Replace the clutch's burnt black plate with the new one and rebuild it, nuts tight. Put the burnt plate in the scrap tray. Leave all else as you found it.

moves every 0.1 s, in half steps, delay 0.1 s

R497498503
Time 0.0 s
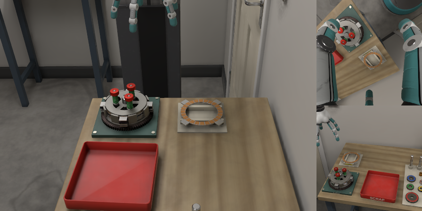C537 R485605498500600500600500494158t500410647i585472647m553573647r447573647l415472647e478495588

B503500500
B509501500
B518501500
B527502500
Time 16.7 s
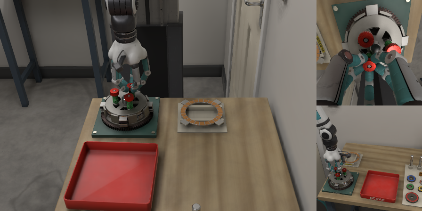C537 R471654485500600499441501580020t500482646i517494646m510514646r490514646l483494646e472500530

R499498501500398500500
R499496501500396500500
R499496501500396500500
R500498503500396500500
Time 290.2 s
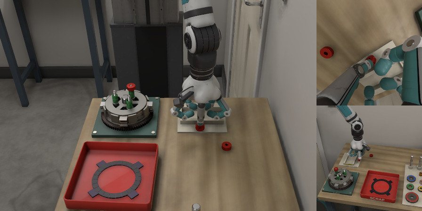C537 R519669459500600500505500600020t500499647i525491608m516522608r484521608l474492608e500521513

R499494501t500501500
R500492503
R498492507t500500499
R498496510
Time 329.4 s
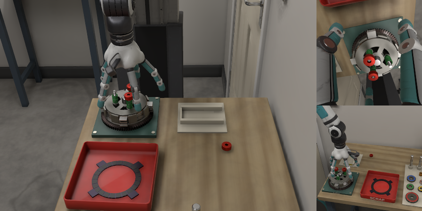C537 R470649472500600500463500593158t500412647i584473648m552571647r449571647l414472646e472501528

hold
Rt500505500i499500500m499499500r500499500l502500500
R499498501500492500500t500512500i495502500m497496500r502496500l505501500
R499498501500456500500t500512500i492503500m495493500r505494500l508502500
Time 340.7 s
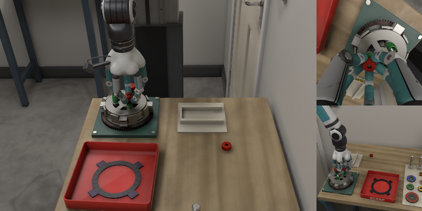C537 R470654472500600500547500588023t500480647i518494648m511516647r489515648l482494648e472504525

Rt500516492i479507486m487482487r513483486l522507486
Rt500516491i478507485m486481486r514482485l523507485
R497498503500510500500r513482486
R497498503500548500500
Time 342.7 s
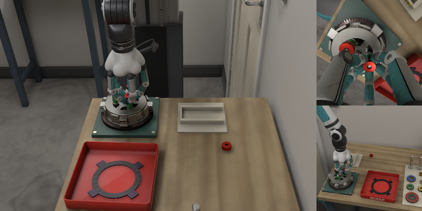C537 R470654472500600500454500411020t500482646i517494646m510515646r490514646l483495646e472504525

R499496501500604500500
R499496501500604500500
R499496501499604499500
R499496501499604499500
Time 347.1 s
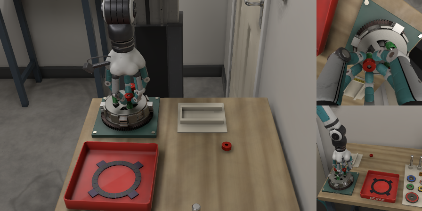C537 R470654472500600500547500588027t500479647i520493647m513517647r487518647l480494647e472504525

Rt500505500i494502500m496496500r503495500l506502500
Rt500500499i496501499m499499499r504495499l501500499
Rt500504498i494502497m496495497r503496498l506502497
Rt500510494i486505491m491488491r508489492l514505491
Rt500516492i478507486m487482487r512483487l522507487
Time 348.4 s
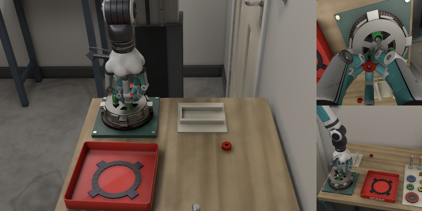C537 R470654472500600500599500516020t500482646i517494647m511515646r490515646l483495646e472504524

R499496501499604499500
R497496503499604499500
R497496503500604500500
R499496501500604500500
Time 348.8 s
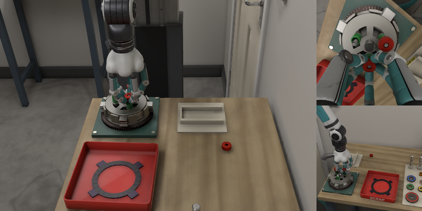C537 R470654472500600500580500441020t500482646i517494647m511515646r490515646l483495646e472504524

R499496501500604500500
R499496501500604500500
R499496501500604500500
R497496503500604500500
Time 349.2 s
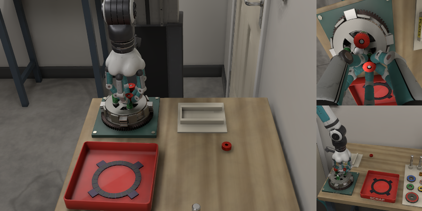C537 R470654472500600500514500401020t500482646i517494647m511514646r490515646l483495646e472504524

R497496503500604500500
R497496503499604499500
R497496503499604499500
R497496503500604500500
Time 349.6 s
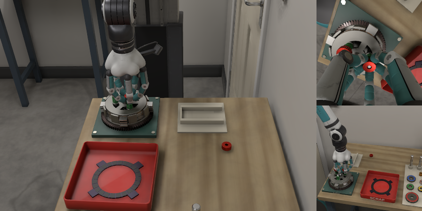C537 R470655472500600500447500415020t500482646i517494647m511514646r490515646l483495646e472504524

R499496501500604500500
R499496501500604500500
R497496503500604500500
R497496503500604500500
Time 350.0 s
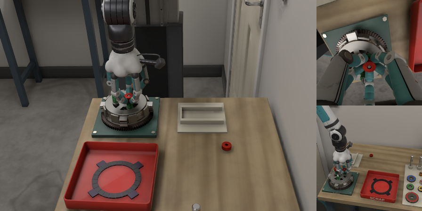C537 R470655472500600500402500478020t500482646i517494647m511514646r490515646l483495646e472504524

R497496503500604500500
R497496503500604500500m487481486r512482486l522505486
R497496503500606500500
R497496503500606500500
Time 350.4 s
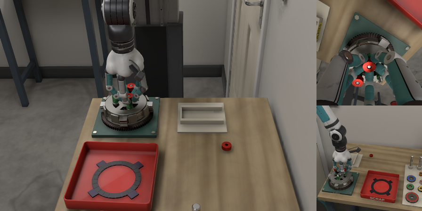C537 R470655472500600500422500562020t500482646i517494647m511514646r490515646l483495647e472504524

R499496501500590500500t500510495i484505491m492488492r508488492l515504492
R499496501500550500500t500503499i496501498m498497498r502497498l504501498
Rt500499500i501500500m500501500r500501500l499500500
hold
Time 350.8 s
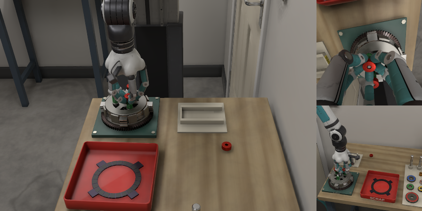C537 R470655472500600500464500593022t500481647i518494647m511515647r489515646l482494647e472504524

R498498504500486500500t500499500m500500499r500500499
R498500504500446500500t500499499i500500499m500500499r500500499l500500499
R499498501500410500500t500497499i503499499m502502499r498502499l497499499
R499498501500398500500t500497499r498503500
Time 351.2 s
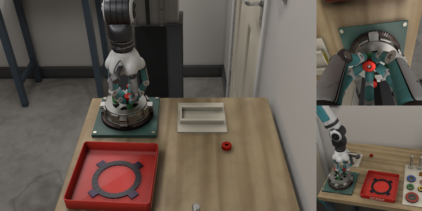C537 R470655472500600500440500580025t500479646i519494647m512516646r488516646l481494647e472504524

R499498501500396500500t500498500m502502500
R498500504500396500500i502499500
R499498501500396500500
R499498501499396499500
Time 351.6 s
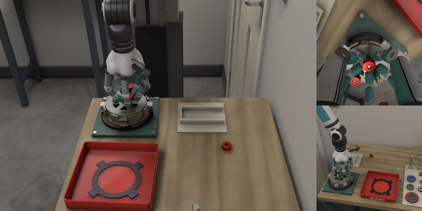C537 R470655472500600500403500523030t500477646i522493646m514518646r487519646l478493646e472504524

R499498501499396499500
R498498504500396500500m500501501l499500501
R498500504500396500500
R499498501500396500500
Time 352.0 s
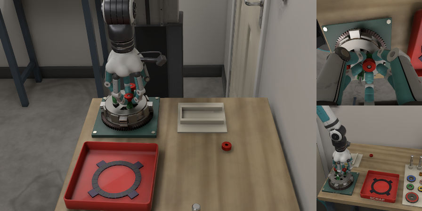C537 R470654472500600500416500446030t500477646i523492646m514518646r487519646l478493646e472504524

R499498501500396500500
R499498501500396500500
R497498503500396500500
R499498501500396500500
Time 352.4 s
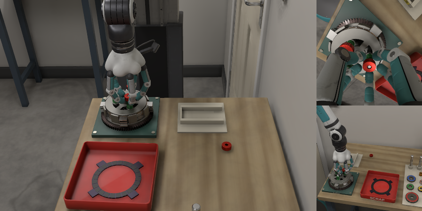C537 R470654472500600500489500401031t500477646i523492646m514519647r487519646l477493647e472504524

R499498501500396500500
R499498501500396500500
R499498501500398500500
R499500501500396500500
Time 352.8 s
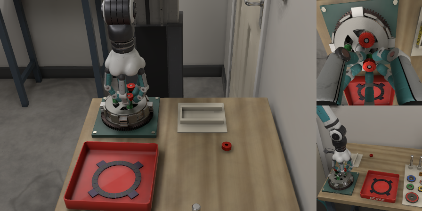C537 R470654472500600500563500423031t500477646i523492646m514519647r487519646l477493647e472504524

R498500504499396499500
R498498504499396499500
R498498504500396500500
R499500501499396501500i501499501
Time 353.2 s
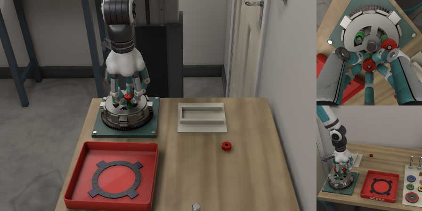C537 R470654472500600500600500491031t500477646i522493646m514519647r487519646l477493647e472504524

R499498501499396501500
R499498501500396500500
R499498501500396500500
R497498503500402500500i499501500m499498500l502501500
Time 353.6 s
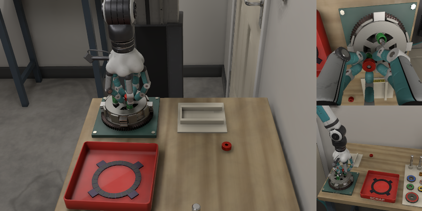C537 R470654472500600500582500557031t500477646i523492647m514519647r487519646l477493647e472504524

R498498504500436500500t500504501i495502500m498496500r502497501l505502500
Rm498496501l506502500
Rt500505500i495502500m497496500r502496500l506502500
Rt500504500i495502500m497495500r503495500l501500500
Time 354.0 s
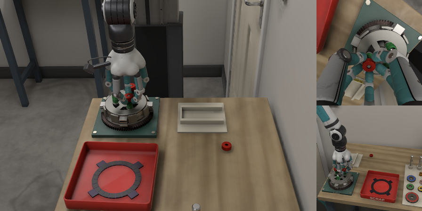C537 R470654472500600500546500589025t500479647i519494647m511516647r488517647l481494648e472504524

Rt500501499i499500499m499499499r503495499l501500499
Rt500504498i495501497m497495497r502497498l507502497
R499500501t500510495i487504493m492488492r507490493l516505492
Rt500516492i479507488m487482488r512484488l523507487
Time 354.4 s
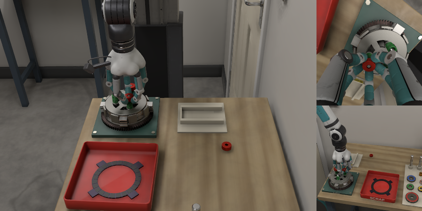C537 R470654472500600500547500588022t500480647i518494647m511515647r489515647l481494648e472504524

R499498501500504500500t500517491i478507487m486481486r513483487l524507486
R497498503500540500500t500515492i480506488m487482487r511484488l522506487
R499498501500582500500t500513493i482506490m488484489r510485490l520505489
R499498501500600500500i483506490m489485489r509486490
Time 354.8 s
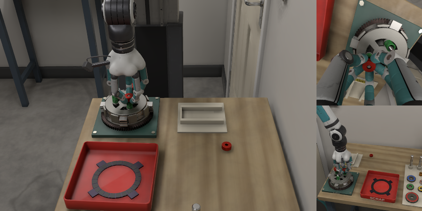C537 R470655472500600500572500570020t500482647i517495647m510514647r490515646l482495647e472504524

R497498503499602499500t500512494i484505491m489485490r509487491l519504490
R497498503499604499500m489486490r508487491
R499498501500604500500l519503490
R499498501500604500500
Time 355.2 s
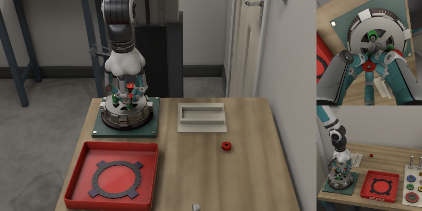C537 R470655472500600500600500498020t500482647i517495647m510514647r490515646l482495647e472504524

R497498503500604500500r508487492l518503490
R497498503501604499500i485505491
R497498503501604499500t500511494m490486491
R497498503500604500500
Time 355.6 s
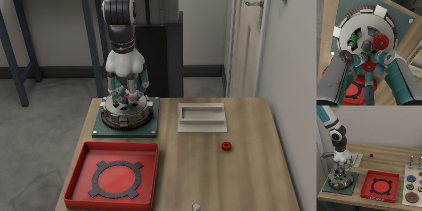C537 R470655472500600500569500427020t500482647i517495647m510514647r489515646l482495647e472504524

R497498503500604500500
R497498503500604500500
R497498503500606500500
R498498504500606500500
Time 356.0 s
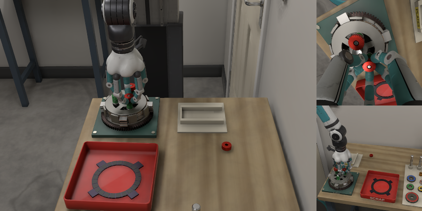C537 R470655472500600500496500400020t500482647i517494647m511514647r490515646l482495647e472504524

R498498504500604500500
R498498504500604500500i485506491m488487490r506486492l518502490
R498498504500604500500
R500498503500604500500
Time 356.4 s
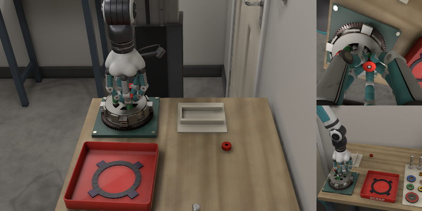C537 R470655472500600500426500433020t500482647i517493647m512514647r491515646l482496647e472504524

R499496501500604500500i485508491m487488490l518501490
R497496503500606500500
R500498503500606500500
R500496503500604500500i486509492m486489491r504485492l519500491
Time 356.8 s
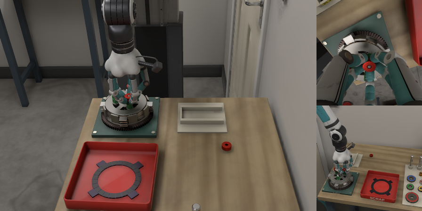C537 R470655472500600500400500496020t500482647i517493647m512513647r491516646l482496647e472504524

R497496503500604500500
R497498503500606500500i486511491m484490490r503484492l518499491
R499498501499606501500
R497496503499606501500i486510491m484490490r506487492l517500491
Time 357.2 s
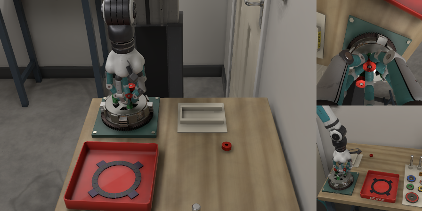C537 R470655472500600500427500568020t500482647i517492647m513513647r490515646l483496647e472504524

R497496503499578499500t500505497i494506496m492495496r503493496l509499496
R497498503500536500500t500500499i500501500m500500501r501500500l501500500
R497498503500510500500t500499500i501501500m500501500r499500500l500499500
Ri501500500r499500500l500499500
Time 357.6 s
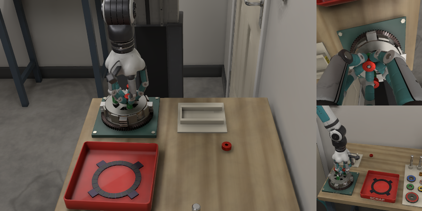C537 R470655472500600500464500593023t500480647i518491647m514513648r490516647l481496648e472504524

R499498501t500500499i501500500m500501499r499500500l500499499
Rt500499499i501500499m501502499r498501499l499499499
Rt500495500i505499500m503505500r496504500l495497499
Rt500495500i505500500m502505500r496504500l494497499
Rt500497500m500504500l496497499
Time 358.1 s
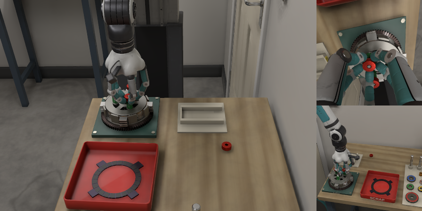C537 R470655472500600500464500593029t500477646i521491647m516516647r487518646l478494647e472504524

Ri502501500l499499500
R500498503500472500500
R498498504500430500500l501500500
R497500503500404500500r501502501
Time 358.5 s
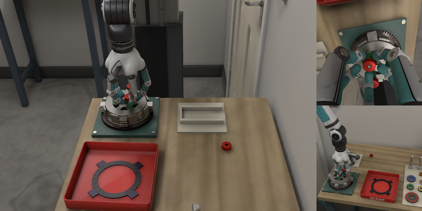C537 R470654472500600500449500586033t500475646i523492647m515519647r485518646l476492647e472504524

R497500503500396500500r500503502
R499500501499396499500r500502501
R499498501499396499500
R497498503500396500500r500499499
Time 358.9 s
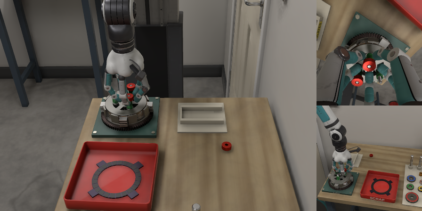C537 R470655472500600500406500535034t500475646i523492647m515519647r485520647l476492647e472504524

R499498501500396500500
R499498501500396500500
R498500504500396500500
R498500504500406500500t500501501i497501500m498498500r501499501l500501501
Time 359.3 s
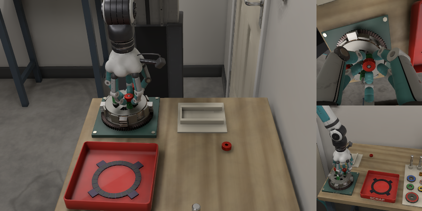C537 R470654472500600500409500457033t500475646i523492647m515519647r485520646l478492646e472504524

R499498501499444499500t500504501i495502500m496496500r503497501l504502501
Rt500505500i495502500r503496500l504502500
Rt500506500i494502500m496496500r504495500l506502500
Rt500506499i494502499m496495499r504495499l506502499
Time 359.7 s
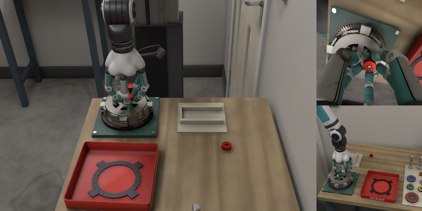C537 R470654472501600500437500422026t500479647i519493647m512516647r488517647l480494647e472504524

Rt500506500i499501500m499499500r504495500l506502500
Rt500503498i494502497m496495497r503496497l505501497
Rt500507495i488504493m493490493r507491493l511503493
Rt500511493i482506490m489485490r510486490l515505490
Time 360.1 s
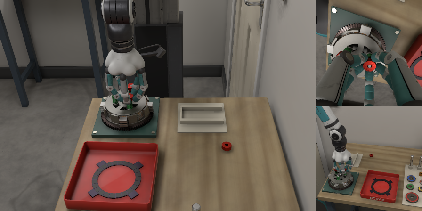C537 R470654472500600500437500423022t500481647i518494647m511515647r489515647l482495647e472504524

R499498501500510500500i483506490r509487491
R499498501500548500500t500515492i478507486m487481486r513482487l521506487
R499498501500586500500t500516491i477508485m486481485r513481486l522506486
R498498504500602500500i478510485m484482485r512479485l524504485
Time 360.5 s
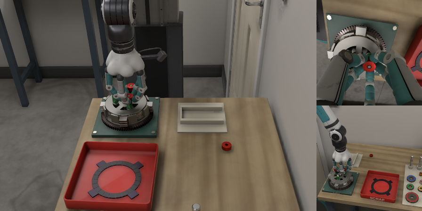C537 R470655472500600500419500441020t500482646i516492646m513513646r492516646l482497646e472504524

R500496503500604500500t500519488i475515481m479481481r511474481l528502481
R497496503500604500500t500521486i475519479m475482479r510470479l532498479
R497496503500602500500t500521486i477522479m472484479r507468478l532492479
R497494503500570500500i478524480m470487480r505467479l532489480
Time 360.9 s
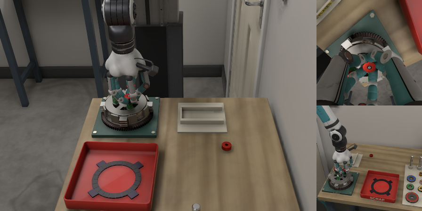C537 R470655472500600500403500524020t500483646i511487645m517506645r498518645l483503645e472505524

R497494503500528500500i479525480m469488480r503466479l533487480
Ri479525480m469489481r502466479l534484479
Rt501522486i479526480m469490481r501466479l535482478
R500494506500504500500t501519489i479520482m475488483r505470481l534487480
R500496506500538500500t500508496i491507495m491494495r503487494l516494494
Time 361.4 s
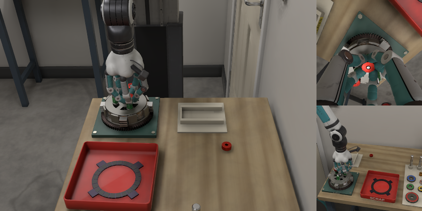C537 R470655471500600500406500535018t500482646i512490645m514507644r498517645l481503645e472505524

R500496506500578500500t500500499i500499500m501500500r501500500l501500500
R500496506500576500500t500500499r499501500l500499500
R500496506501550501500t500499500i502502500r496500501l499498500
R500496503501526501500i501502500m499503500r496500500
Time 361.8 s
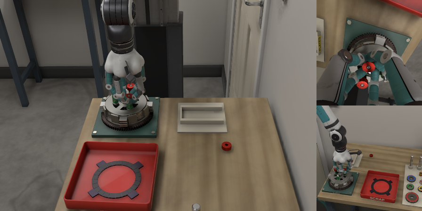C537 R470655472500600500428501570022t500481646i513486646m517505644r501519645l480505646e472504524

R500498503t500499500i502502500m499503500r497501500l498498500
Rt500495499i507501499m501508500r493504500l495495500
Rt500493500i510502500m502510501r489503501l495492501
Rt500495500i510502500m501511501r490501501l497492501
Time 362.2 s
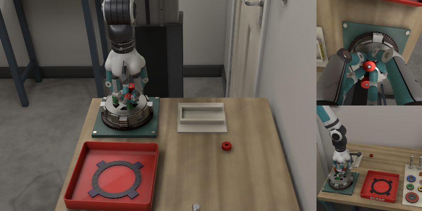C537 R470655472500600500437500577028t500477646i517487645m518511645r494521645l477501645e472504524

Rt500499501i506504501m498508501r493499501l499494501
R499498501499498499500i502503501m497504501l500496500
R499500501499468499500m497501501r495500502
R498500504500426500500
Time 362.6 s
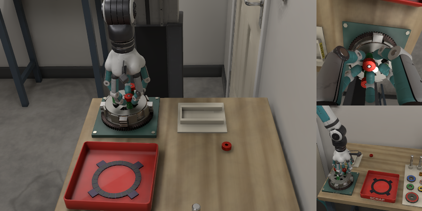C537 R470654472500600500433500575035t500474647i525491646m516521646r487520646l476494646e472504524

R497498503500404500500m499500500r496501501
R499498501500398500500r499500500
R499498501500396500500r501500500
R499498501499396499500l500499501
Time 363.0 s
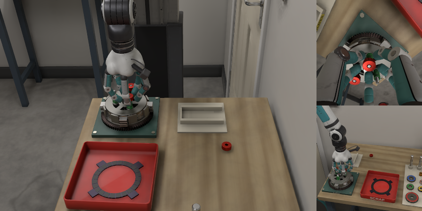C537 R470655472500600500401500512036t500475647i524491646m515520647r483521647l476493646e472504524

R499498501499416499500
R498500504500458500500i500501500
R498500504500488500500
Rl496501502
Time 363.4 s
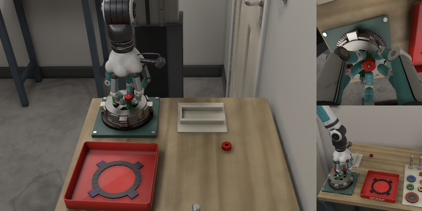C537 R470654472500600500407500464035t500475647i524492646m515520646r485521647l479492646e472504524

Rl495500502
R497492503500496500500l495500502
R499476501500488500500l494499501
R507466499499478501500l497499501
